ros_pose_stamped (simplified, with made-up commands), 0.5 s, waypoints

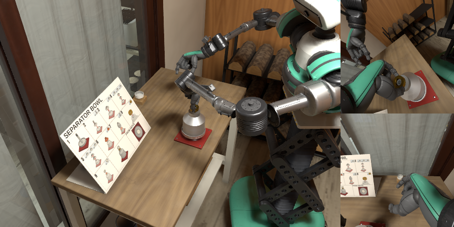R 517 -201 1035, 37 52 -77, 82 -58 0, 34, tips 16 13 124, 16 80 126, 6 43 74, -10 40 66, -21 39 59. L 461 -27 978, 1 2 -100, 30 95 2, 20, tips 17 -23 124, 15 -71 125, 7 -45 62, -10 -43 56, -22 -41 51. Base. Camera 493 1097 1846, 5 -78 -63, -100 -6 -2
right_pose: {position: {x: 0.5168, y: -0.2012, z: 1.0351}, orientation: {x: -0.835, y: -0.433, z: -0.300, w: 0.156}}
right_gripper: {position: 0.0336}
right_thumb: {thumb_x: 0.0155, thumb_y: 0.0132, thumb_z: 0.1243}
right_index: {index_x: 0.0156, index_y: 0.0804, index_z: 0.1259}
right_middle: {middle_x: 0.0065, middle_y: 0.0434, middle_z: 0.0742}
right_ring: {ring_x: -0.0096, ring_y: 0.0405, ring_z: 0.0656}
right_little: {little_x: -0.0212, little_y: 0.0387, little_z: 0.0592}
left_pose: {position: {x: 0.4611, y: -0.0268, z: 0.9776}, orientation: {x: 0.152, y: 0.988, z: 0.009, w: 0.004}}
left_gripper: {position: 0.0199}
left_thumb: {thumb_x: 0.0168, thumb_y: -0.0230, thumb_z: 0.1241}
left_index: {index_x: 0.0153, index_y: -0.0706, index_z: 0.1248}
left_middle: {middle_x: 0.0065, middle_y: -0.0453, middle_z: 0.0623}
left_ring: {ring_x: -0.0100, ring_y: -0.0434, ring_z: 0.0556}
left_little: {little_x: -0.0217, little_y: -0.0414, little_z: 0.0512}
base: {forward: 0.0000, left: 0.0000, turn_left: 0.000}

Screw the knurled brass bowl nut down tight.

right_pose: {position: {x: 0.5176, y: -0.2018, z: 1.0344}, orientation: {x: -0.835, y: -0.433, z: -0.300, w: 0.157}}
right_gripper: {position: 0.0338}
right_thumb: {thumb_x: 0.0154, thumb_y: 0.0132, thumb_z: 0.1243}
right_index: {index_x: 0.0155, index_y: 0.0802, index_z: 0.1259}
right_middle: {middle_x: 0.0065, middle_y: 0.0434, middle_z: 0.0743}
right_ring: {ring_x: -0.0096, ring_y: 0.0400, ring_z: 0.0658}
right_little: {little_x: -0.0210, little_y: 0.0387, little_z: 0.0593}
left_pose: {position: {x: 0.4628, y: -0.0272, z: 0.9774}, orientation: {x: 0.582, y: 0.813, z: 0.010, w: 0.000}}
left_gripper: {position: 0.0049}
left_thumb: {thumb_x: 0.0145, thumb_y: -0.0427, thumb_z: 0.1188}
left_index: {index_x: 0.0173, index_y: -0.0520, index_z: 0.1199}
left_middle: {middle_x: 0.0066, middle_y: -0.0449, middle_z: 0.0626}
left_ring: {ring_x: -0.0103, ring_y: -0.0428, ring_z: 0.0556}
left_little: {little_x: -0.0212, little_y: -0.0411, little_z: 0.0516}
